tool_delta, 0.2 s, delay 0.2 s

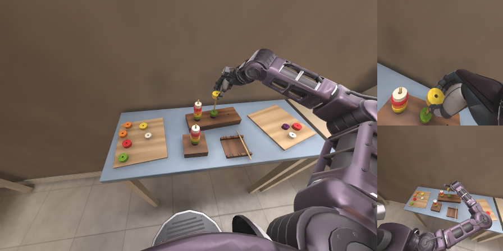R 125 320 455, -32 95 0, -5 -1 100, 30, tips 13 17 105, 20 60 105, 5 58 105, -8 35 50, -18 34 45. Base. Camera 1357, 0 76 65, 100 0 0

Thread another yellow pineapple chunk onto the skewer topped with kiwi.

R494499516500500500485t500506499i500497500m500496499r500500500l500500500 B500500500
